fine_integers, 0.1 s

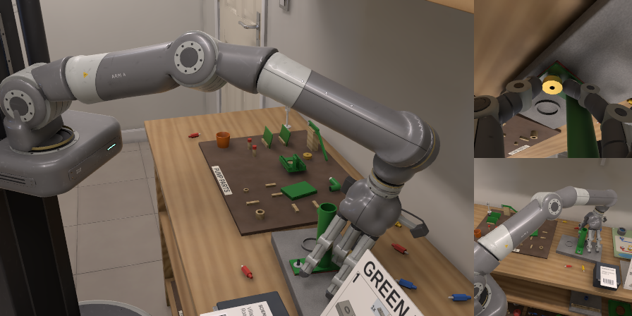R 745 23 62, -26 13 -96, -33 -94 -4, 24, tips 0 -26 176, 30 115 165, 0 22 177, -30 113 167. Camera 818 -793 675, -31 83 -46, 94 35 0
74527,2284,6242,-29849,5028,4296,2395,0,-2554,17562,3034,11460,16450,0,2171,17749,-3034,11298,16681

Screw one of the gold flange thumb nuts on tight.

74549,2311,6221,-29819,5183,4286,2435,0,-2604,17535,3034,11547,16388,0,2216,17771,-3034,11436,16581
